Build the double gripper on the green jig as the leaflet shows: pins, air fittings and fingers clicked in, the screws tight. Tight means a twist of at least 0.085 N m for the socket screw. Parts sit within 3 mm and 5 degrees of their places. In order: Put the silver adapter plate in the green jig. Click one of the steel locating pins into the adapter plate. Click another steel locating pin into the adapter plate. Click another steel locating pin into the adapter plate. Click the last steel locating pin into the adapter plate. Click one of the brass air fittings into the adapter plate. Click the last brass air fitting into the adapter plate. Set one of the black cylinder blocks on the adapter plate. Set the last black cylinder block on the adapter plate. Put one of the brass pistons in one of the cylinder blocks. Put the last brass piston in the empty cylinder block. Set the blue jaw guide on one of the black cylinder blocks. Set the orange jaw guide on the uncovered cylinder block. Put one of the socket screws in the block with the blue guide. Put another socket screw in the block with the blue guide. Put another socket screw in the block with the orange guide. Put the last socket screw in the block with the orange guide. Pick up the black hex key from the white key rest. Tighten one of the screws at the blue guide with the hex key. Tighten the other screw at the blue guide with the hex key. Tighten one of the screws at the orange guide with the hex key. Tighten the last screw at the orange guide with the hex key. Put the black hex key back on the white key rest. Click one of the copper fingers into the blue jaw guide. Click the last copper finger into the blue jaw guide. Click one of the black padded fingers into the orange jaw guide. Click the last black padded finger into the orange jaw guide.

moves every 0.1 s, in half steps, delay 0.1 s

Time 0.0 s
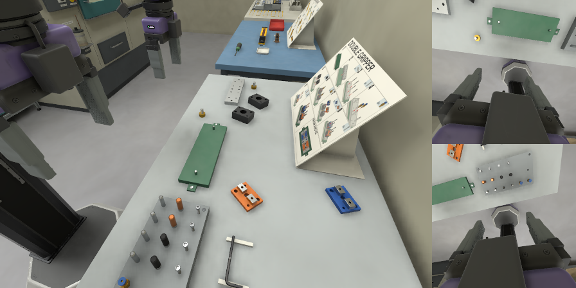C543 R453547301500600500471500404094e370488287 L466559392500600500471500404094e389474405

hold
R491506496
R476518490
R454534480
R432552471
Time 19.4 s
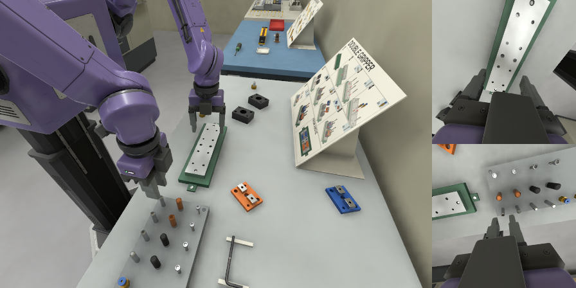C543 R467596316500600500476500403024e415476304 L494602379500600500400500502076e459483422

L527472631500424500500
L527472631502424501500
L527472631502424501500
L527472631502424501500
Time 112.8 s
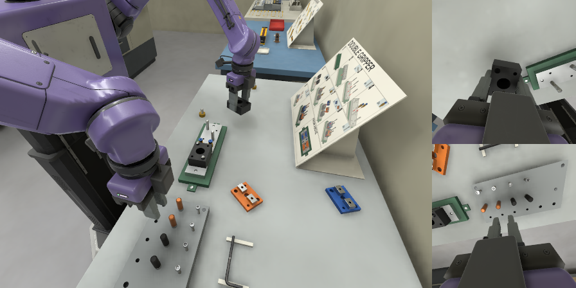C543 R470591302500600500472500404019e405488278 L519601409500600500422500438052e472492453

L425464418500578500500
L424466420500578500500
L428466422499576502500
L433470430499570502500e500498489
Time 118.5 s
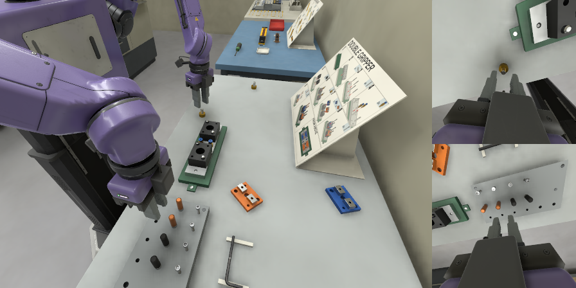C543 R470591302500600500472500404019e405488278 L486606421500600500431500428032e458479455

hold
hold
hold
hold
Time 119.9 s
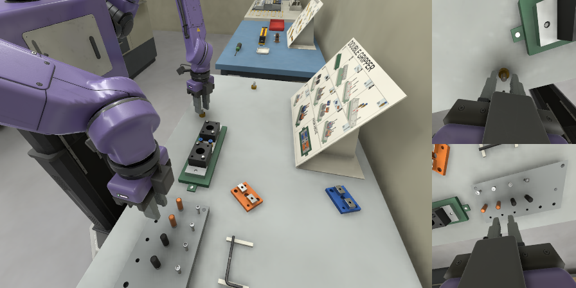C543 R470591302500600500472500404019e405488278 L486612421500600500431500428032e463482450

L500500500
hold
hold
hold
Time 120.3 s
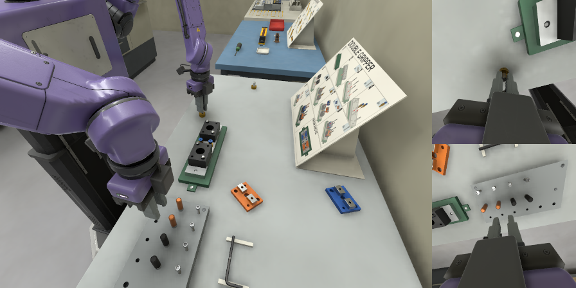C543 R470591302500600500472500404019e405488278 L486612421500600500431500428011e463482450

hold
L500480500
L500458500
L500436500
L498424499
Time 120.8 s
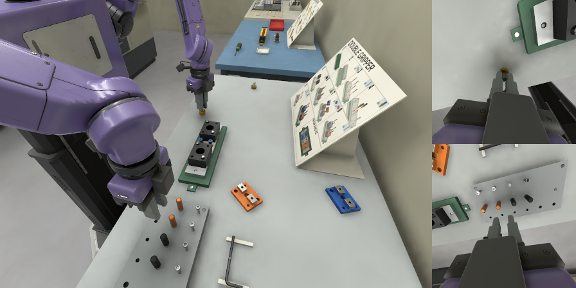C543 R470591302500600500472500404019e405488278 L486608421500600500431500428011e461481452

L499418497
L499416493500500500500e444476549
L501424475e458482529
L502436451e476488501
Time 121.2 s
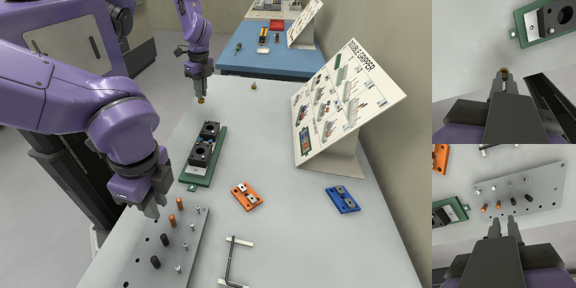C543 R470591302500600500472500404019e405488278 L486594420500600500431500428011e451476460

L505458418e503494460
L504478387e524500430
L504492370e534506410
L504498361e534514404
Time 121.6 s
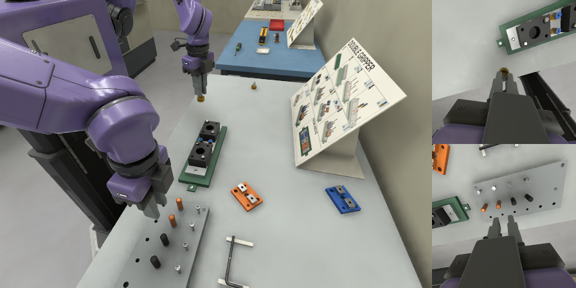C543 R470591302500600500472500404019e405488278 L487587406500600501431501428011e450474456

L502500361e530518402
L501500363e526524403
L501500363e523528404
L503500363
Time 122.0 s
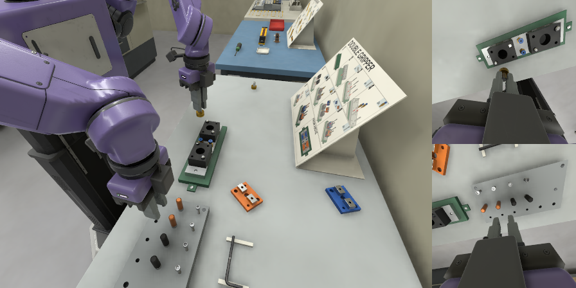C543 R470591302500600500472500404019e405488278 L487587383500600501431501428011e455477439

L503500368
L503504379
L503518406
L502534436
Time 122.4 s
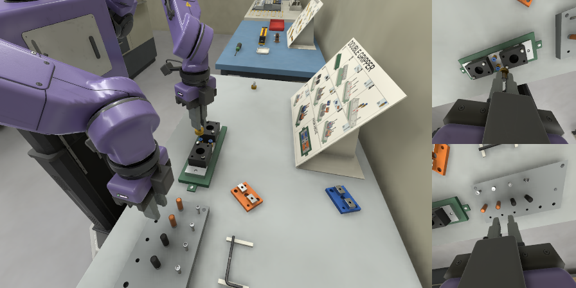C543 R470591302500600500472500404019e405488278 L488588361500600501431500428011e458482423

L503542467
L501540486
L501526496
L500512500500500500500
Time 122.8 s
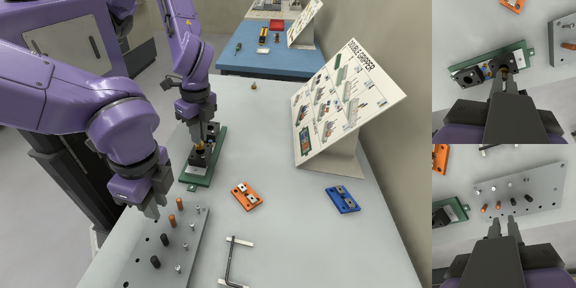C543 R470591302500600500472500404019e405488278 L488594355500600500431500428011e459488415

hold
L500500500
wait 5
L502506501
L502512501502500501500
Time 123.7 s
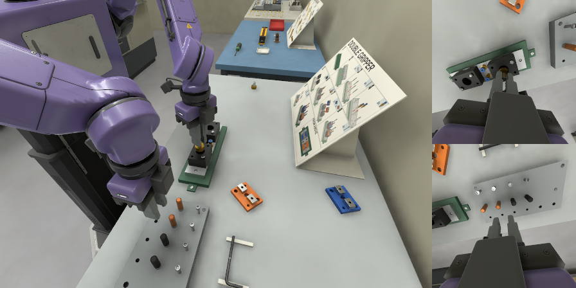C543 R470591302500600500472500404019e405488278 L488595355500600500431500428011e460489415

L502514501
L500516500
L500522500
L500530500
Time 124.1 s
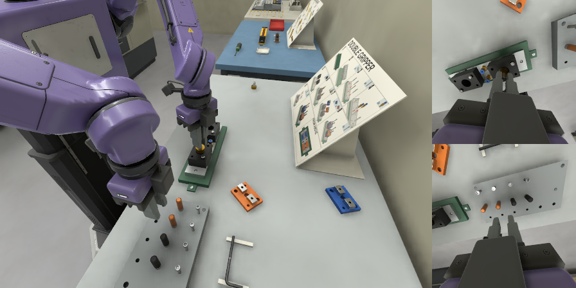C543 R470591302500600500472500404019e405488278 L488597355499600501431500428011e461490413

L500532500
L500528500
hold
hold
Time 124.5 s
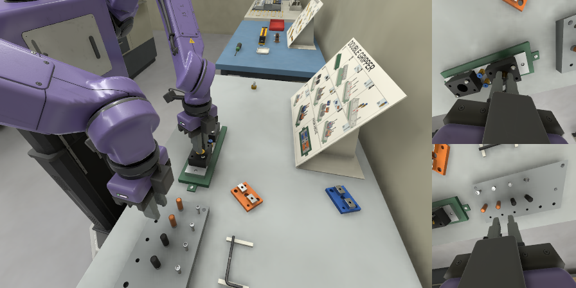C543 R470591302500600500472500404019e405488278 L488602354499600501431500428011e462492411

hold
L499502502500500500510
hold
hold
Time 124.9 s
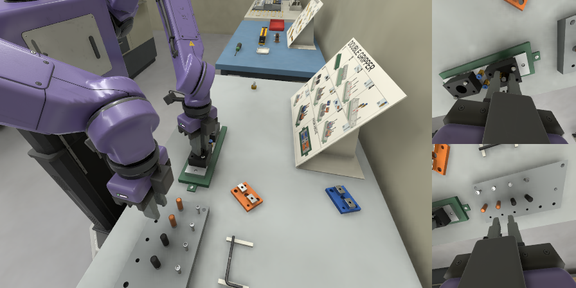C543 R470591302500600500472500404019e405488278 L488603355500600501431500428021e462493411

hold
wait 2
L501476503
L503456508
L511442526
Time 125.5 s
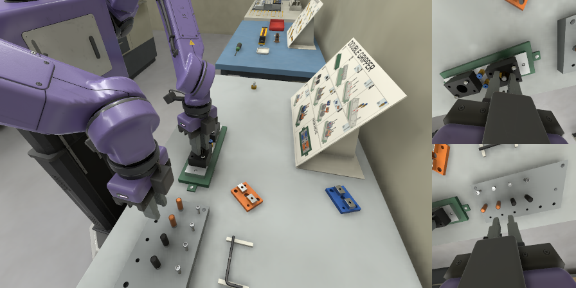C543 R470591302500600500472500404019e405488278 L488602355499600501431500428021e462492411

L523446550500500500511e503468557
L539464580
L551482604
L555496621
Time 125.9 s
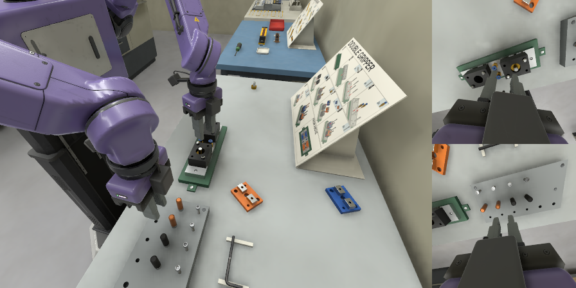C543 R470591302500600500472500404019e405488278 L493593364500600501431500428032e461487420

L558500624
L557500626
L557500626500500500500
L559500627e511502591
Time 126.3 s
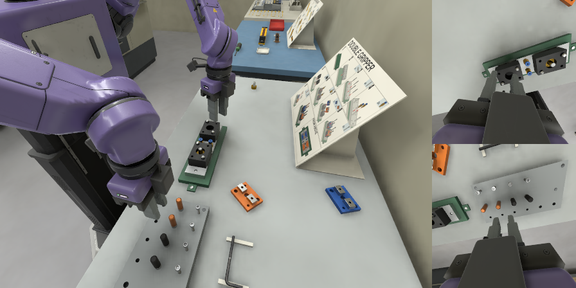C543 R470591302500600500472500404019e405488278 L503593385499600500431500428032e464484434

L559500627e509508590
L557502626e506512587
L557500626e503514583
L558500624e501516578
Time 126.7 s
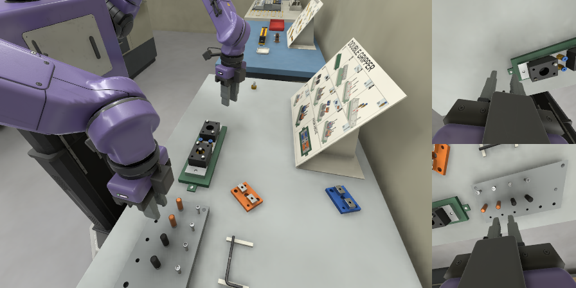C543 R470591302500600500472500404019e405489278 L513593406499600500431499428032e466485450

L560500625e500520575
L560500625e499524573
L559500627
L559500627
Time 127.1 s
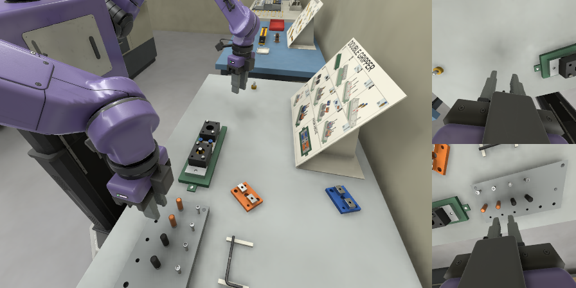C543 R470591302500600500472500404019e405489278 L523593428499600500431499428032e466489464

L559500627501500498500
L558500624
L557500626
L560500625e505544547
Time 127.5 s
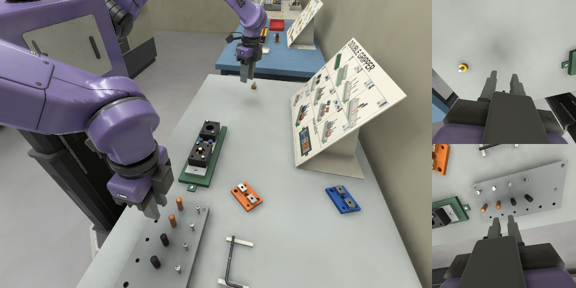C543 R470591302500600500472500404019e405489278 L533593449500600500431499428032e466494474

L558502624
L555510617
L547520603
L535542574
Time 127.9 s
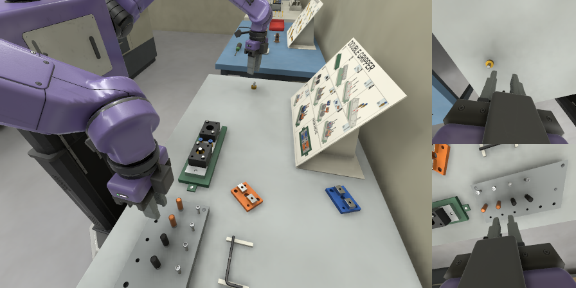C543 R470591302500600500472500404019e405489278 L542594470500600500431499428032e467502482

L525560546
L513562520
L506550507
L503530499
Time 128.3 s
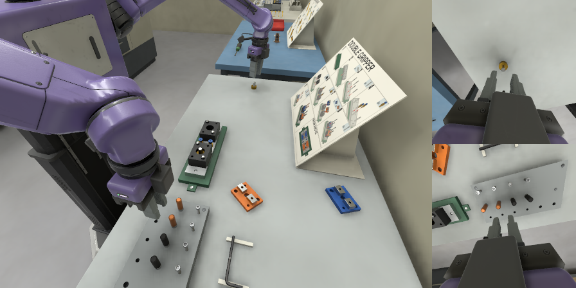C543 R470591302500600500472500404019e405489278 L546604478499600500431499428032e472511482

hold
hold
hold
hold
hold
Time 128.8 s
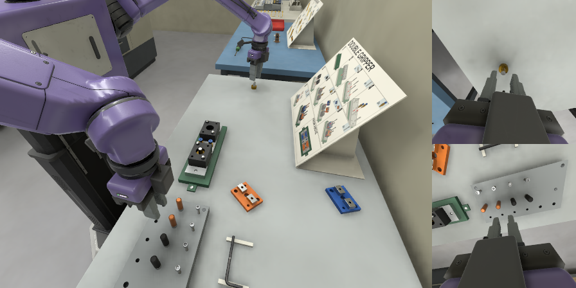C543 R470591302500600500472500404019e405489278 L546606478500600500431500428032e472512482

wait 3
L499514502
L501530503
L501538503
L502534501
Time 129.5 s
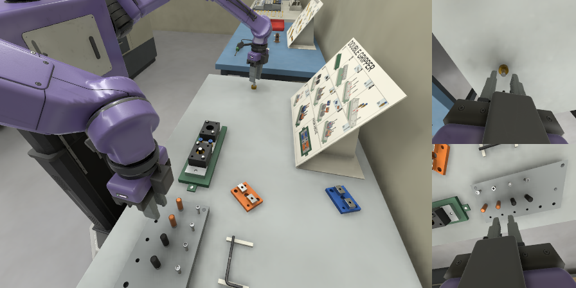C543 R470591302500600500472500404019e405489278 L546609478500600500431500428032e473513482

hold
hold
hold
L500500500500500500468
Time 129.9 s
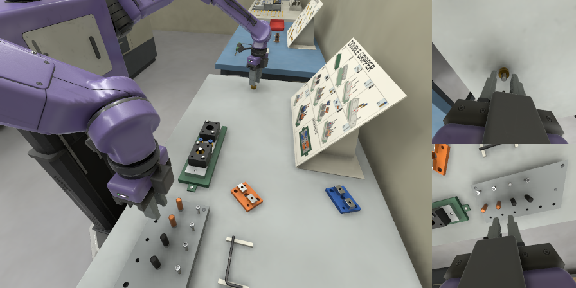C543 R470591302500600500472500404019e405489278 L547612478500600500431500428032e474515481

hold
hold
hold
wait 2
L498480499
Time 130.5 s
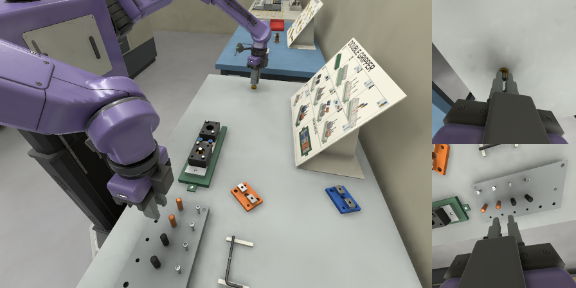C543 R470591302500600500472500404019e405489278 L547612479500600500431500428011e474515481

L496460494
L489446478e477464510
L476446458
L460456428
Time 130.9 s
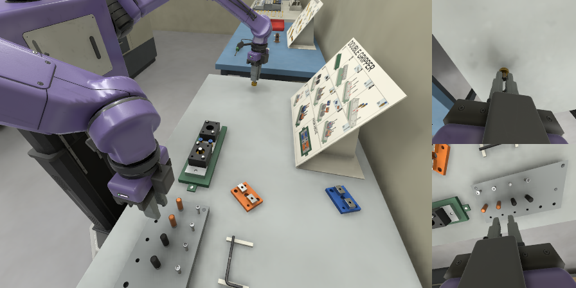C543 R470591302500600500472500404019e405488278 L545605475500600500431500428011e472510482

L448468404500500500500
L439476387
L437478384
L435478382e484450464
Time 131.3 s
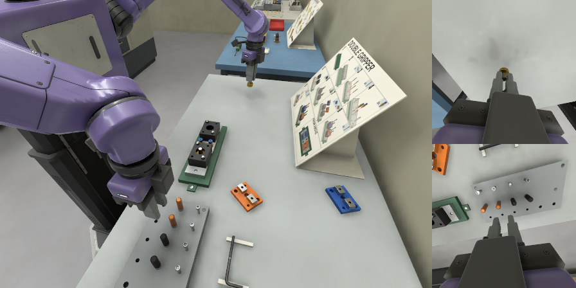C543 R470591302500600500472500404019e405488278 L537601461501600500431501428011e469502480

L435480382
L435480382
L435480382
L434480379
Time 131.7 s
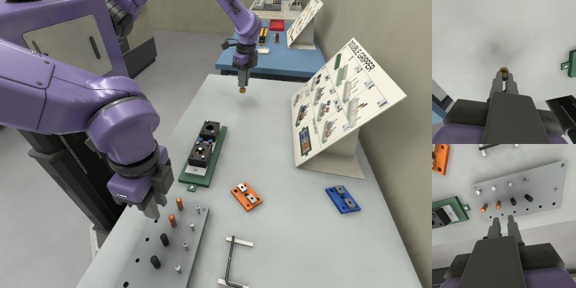C543 R470591302500600500472500404019e405489278 L525597438501600500431501428011e466491470

L434480381e491464441
L436478380
L435478382
L435480382
